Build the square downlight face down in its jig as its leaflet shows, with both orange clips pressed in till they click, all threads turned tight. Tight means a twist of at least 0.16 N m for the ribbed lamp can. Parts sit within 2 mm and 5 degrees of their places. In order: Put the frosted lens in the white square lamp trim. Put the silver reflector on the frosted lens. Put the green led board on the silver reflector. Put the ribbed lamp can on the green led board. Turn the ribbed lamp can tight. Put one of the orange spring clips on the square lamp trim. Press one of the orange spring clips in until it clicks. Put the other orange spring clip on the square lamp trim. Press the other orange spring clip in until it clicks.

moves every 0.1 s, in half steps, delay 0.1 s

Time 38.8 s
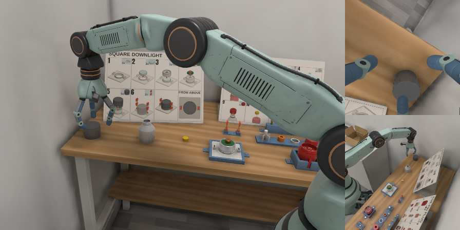C525 R441600440500600500401500514076t500454646i539523646m460523646e513525394

R502500500
hold
R500500500
B506498500
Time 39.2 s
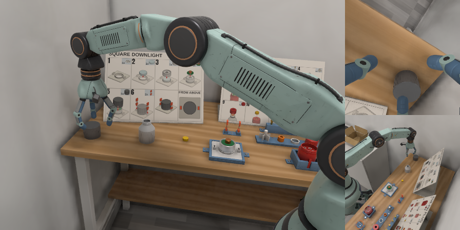C525 R441600440500600500401500514076t500454646i539523646m460523646e514524394

B518492500
B532486500
B539483500
B536485500
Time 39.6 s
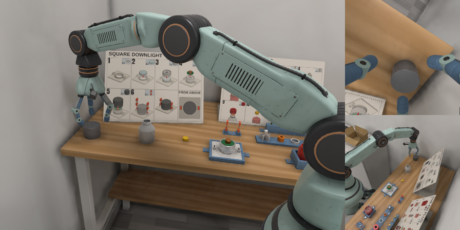C525 R435600451500600500401500514076t500454646i539523646m460523646e508524405

B525490500
hold
hold
hold
